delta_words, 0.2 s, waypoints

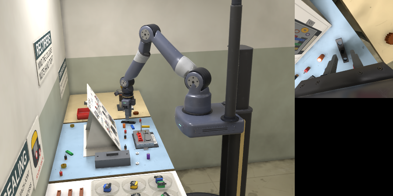R -134 727 1871, -1 100 0, 25 0 97, 40. Base. Camera 771, -1 31 95, 100 2 0

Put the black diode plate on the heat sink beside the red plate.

R left 1 down 7 near 2 B500500500
